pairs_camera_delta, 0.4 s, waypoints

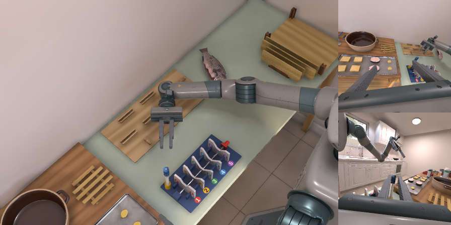R -11 128 1613, -1 84 -54, -100 1 5, 24. L -64 391 1310, -38 -25 89, 64 -76 6, 128. Base. Camera 1619, -3 -55 -84

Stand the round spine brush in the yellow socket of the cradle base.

done
